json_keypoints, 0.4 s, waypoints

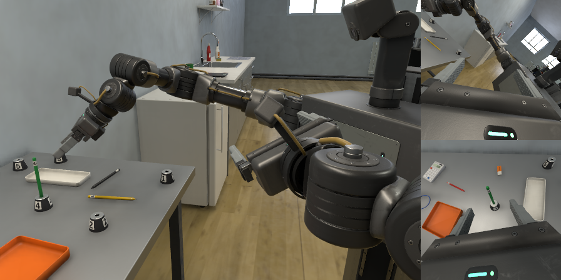R 725 -427 179, 74 -19 -65, -24 -97 1, 80. L 420 78 324, -28 -96 -7, -88 23 41, 110. Base. Camera 702 449 486, -41 -85 -35, -90 43 0
{"right": {"points": [636.2, -404.4, 256.4, 736.7, -378.3, 178.3, 712.9, -475.2, 179.0]}, "left": {"points": [454.2, 192.3, 332.2, 362.9, 92.5, 350.6, 477.5, 62.5, 297.0]}, "base": [0.0, 0.0, 0.000]}

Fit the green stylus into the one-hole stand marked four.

{"done": true}
